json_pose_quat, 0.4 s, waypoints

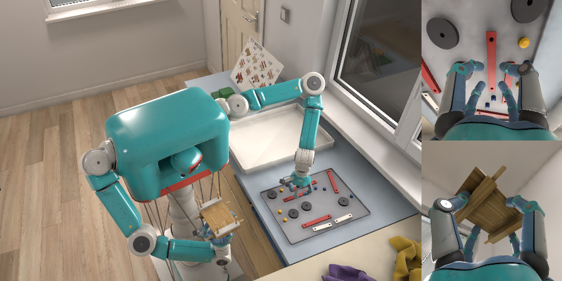R 384 0 303, -1 0 100, 100 0 1, 93, tips 0 -53 123, 39 0 123, 0 53 123, -41 0 124. L 280 447 40, 0 1 -100, -81 -59 0, 40, tips 0 27 123, 27 0 123, 0 -27 123, -27 0 123. Base. Camera 919 -254 1203, -66 31 -68, 48 88 -6
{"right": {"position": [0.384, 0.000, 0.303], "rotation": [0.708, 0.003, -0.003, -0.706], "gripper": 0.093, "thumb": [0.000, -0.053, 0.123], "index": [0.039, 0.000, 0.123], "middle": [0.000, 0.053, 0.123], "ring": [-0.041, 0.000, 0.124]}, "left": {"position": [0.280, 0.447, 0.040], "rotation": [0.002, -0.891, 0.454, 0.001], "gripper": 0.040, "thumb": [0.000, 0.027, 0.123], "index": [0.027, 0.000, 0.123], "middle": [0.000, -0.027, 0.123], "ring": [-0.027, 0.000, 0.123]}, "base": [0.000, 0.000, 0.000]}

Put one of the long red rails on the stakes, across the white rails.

{"right": {"gripper": 0.078, "thumb": [0.000, -0.012, 0.113], "index": [-0.010, 0.003, 0.093], "middle": [0.000, -0.001, 0.103], "ring": [0.009, 0.003, 0.095]}, "left": {"position": [0.280, 0.446, 0.015], "rotation": [0.004, -0.891, 0.453, 0.002]}}
